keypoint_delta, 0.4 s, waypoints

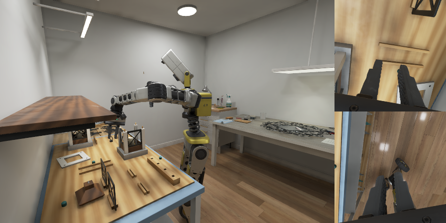R -158 195 1481, 0 100 0, 51 0 86, 14. L -324 290 850, -18 98 -11, -82 -21 -54, 26. Base. Camera 486, 0 17 99, 100 1 0

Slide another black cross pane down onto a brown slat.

R500500500 L517559371468481480465496478 B500500500
